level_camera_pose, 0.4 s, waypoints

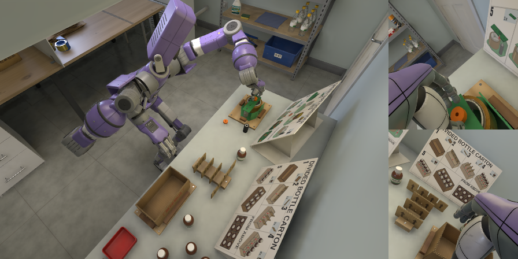R -149 697 442, 0 100 0, 80 0 -60, 96, tips 15 -12 123, 21 106 124, 4 106 125, -13 107 122. L 311 831 823, 0 100 0, -72 -1 -69, 30, tips 15 -25 124, 24 -69 125, 6 -70 125, -10 -41 59. Base. Camera 935, -3 81 59, 100 3 0
R463674360500600500580500440096t500500500i500500500m500500500r500500500 L578708456500600500428499431030t500500500i500500500m500500500r500500500 B500500500

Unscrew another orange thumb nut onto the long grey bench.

L578708456499600500402499518032t500501500i499498500m500499500r500501507
